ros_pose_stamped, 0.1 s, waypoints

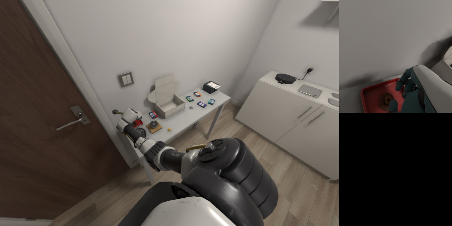R 632 -313 40, 18 10 -98, 55 -83 1, 10, tips 17 29 107, 18 64 108, 6 43 71, -10 42 62, -22 39 55. Base. Head -48 45. Camera 52 -64 708, 47 -53 -71, -75 -67 1
pose: {position: {x: 0.6321, y: -0.3131, z: 0.0399}, orientation: {x: -0.952, y: -0.289, z: -0.102, w: 0.024}}
gripper: {position: 0.0097}
thumb: {thumb_x: 0.0175, thumb_y: 0.0293, thumb_z: 0.1065}
index: {index_x: 0.0178, index_y: 0.0644, index_z: 0.1077}
middle: {middle_x: 0.0062, middle_y: 0.0434, middle_z: 0.0714}
ring: {ring_x: -0.0098, ring_y: 0.0417, ring_z: 0.0616}
little: {little_x: -0.0216, little_y: 0.0395, little_z: 0.0555}
base: {forward: 0.0000, left: 0.0000, turn_left: 0.000}
head: {pan: -0.843, tilt: 0.777}

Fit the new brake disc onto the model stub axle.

pose: {position: {x: 0.5985, y: -0.3445, z: 0.0895}, orientation: {x: -0.954, y: -0.274, z: -0.116, w: -0.035}}
gripper: {position: 0.0104}
thumb: {thumb_x: 0.0174, thumb_y: 0.0295, thumb_z: 0.1065}
index: {index_x: 0.0178, index_y: 0.0642, index_z: 0.1085}
middle: {middle_x: 0.0062, middle_y: 0.0436, middle_z: 0.0746}
ring: {ring_x: -0.0098, ring_y: 0.0413, ring_z: 0.0647}
little: {little_x: -0.0208, little_y: 0.0380, little_z: 0.0578}
base: {forward: -0.0003, left: 0.0002, turn_left: -0.001}
head: {pan: -0.826, tilt: 0.777}
